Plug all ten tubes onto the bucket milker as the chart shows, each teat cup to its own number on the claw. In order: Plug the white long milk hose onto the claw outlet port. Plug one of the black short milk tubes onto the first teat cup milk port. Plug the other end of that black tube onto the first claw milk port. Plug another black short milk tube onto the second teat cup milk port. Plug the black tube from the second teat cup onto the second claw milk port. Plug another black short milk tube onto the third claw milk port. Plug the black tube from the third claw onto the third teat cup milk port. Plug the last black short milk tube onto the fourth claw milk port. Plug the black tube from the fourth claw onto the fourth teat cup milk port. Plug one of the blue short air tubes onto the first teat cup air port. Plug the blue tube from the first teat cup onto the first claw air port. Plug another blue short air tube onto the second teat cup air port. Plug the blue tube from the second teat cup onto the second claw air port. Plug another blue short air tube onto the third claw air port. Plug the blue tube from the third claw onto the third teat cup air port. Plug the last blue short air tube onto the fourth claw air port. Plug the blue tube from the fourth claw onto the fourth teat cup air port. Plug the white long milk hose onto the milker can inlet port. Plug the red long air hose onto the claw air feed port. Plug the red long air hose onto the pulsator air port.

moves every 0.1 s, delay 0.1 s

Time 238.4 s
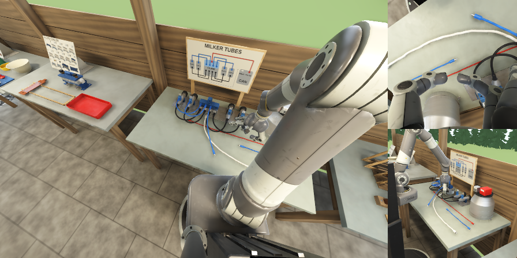C556 R579667348500600500438500579019t500477658i530625657m500520660r470625657e551527285 E502556

hold
hold
hold
hold
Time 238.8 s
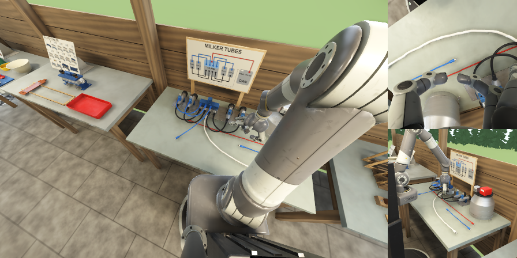C556 R579667348500600500438500579019t500477658i530625657m500520660r470625657e551527285 E502556

hold
hold
hold
hold
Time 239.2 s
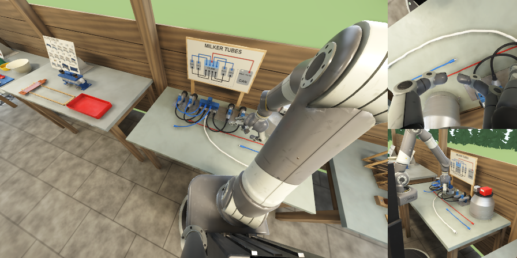C556 R579667348500600500438500579019t500477658i530625657m500520660r470625657e551527285 E502556

hold
hold
hold
hold
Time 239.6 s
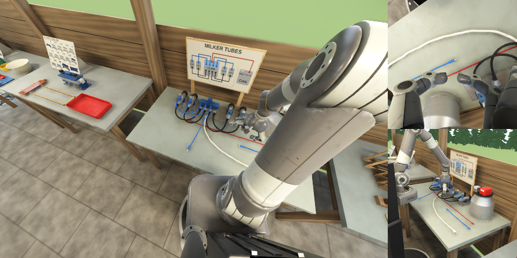C556 R579667348500600500438500579019t500477658i530625657m500520660r470625657e551527285 E502556

hold
hold
hold
hold
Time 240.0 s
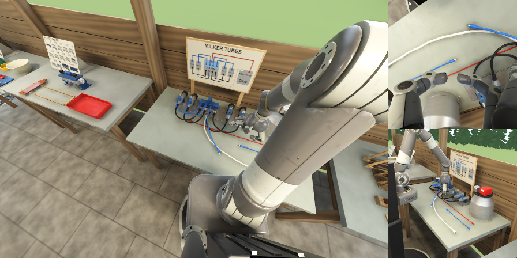C556 R579667348500600500438500579019t500477658i530625657m500520660r470625657e551527285 E502556

hold
hold
hold
hold
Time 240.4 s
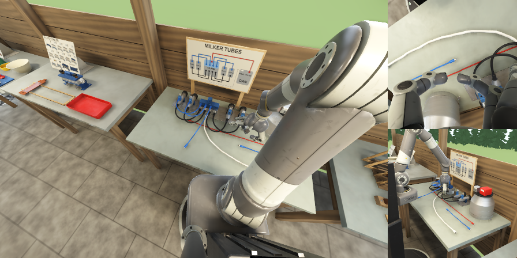C556 R579667348500600500438500579019t500477658i530625657m500520660r470625657e551527285 E502556

hold
hold
hold
hold
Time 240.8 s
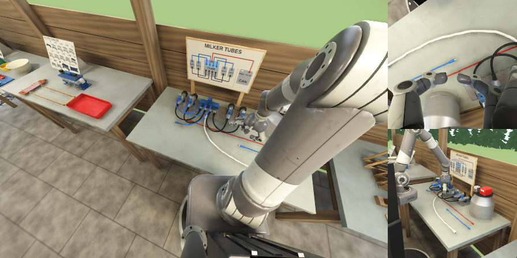C556 R579667348500600500438500579019t500477658i530625657m500520660r470625657e551527285 E502556

hold
hold
hold
hold
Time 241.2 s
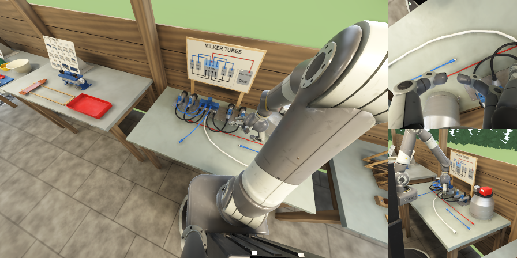C556 R579667348500600500438500579019t500477658i530625657m500520660r470625657e551527285 E502556

hold
hold
hold
hold
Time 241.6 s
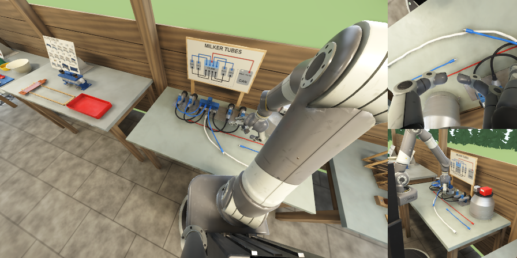C556 R579667348500600500438500579019t500477658i530625657m500520660r470625657e551527285 E502556

hold
hold
hold
hold
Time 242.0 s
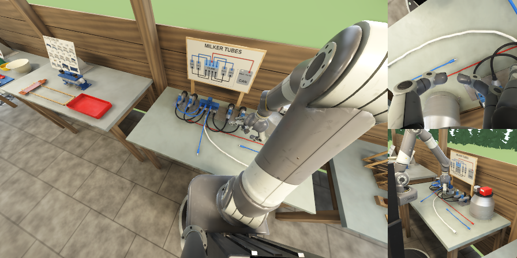C556 R579667348500600500438500579019t500477658i530625657m500520660r470625657e551527285 E502556

hold
hold
hold
hold
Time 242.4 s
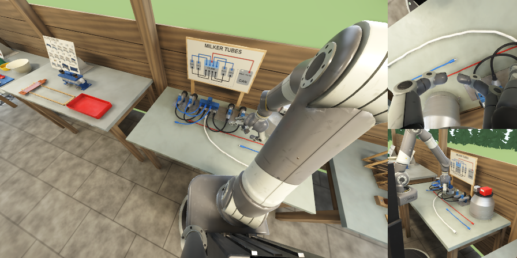C556 R579667348500600500438500579019t500477658i530625657m500520660r470625657e551527285 E502556

hold
hold
hold
hold
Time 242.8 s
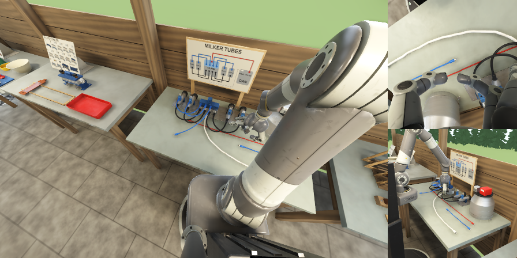C556 R579667348500600500438500579019t500477658i530625657m500520660r470625657e551527285 E502556

hold
hold
hold
hold
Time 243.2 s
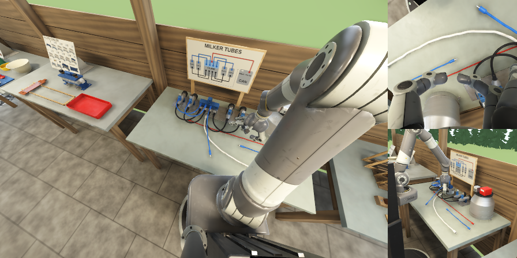C556 R579667348500600500438500579019t500477658i530625657m500520660r470625657e551527285 E502556

hold
hold
hold
hold
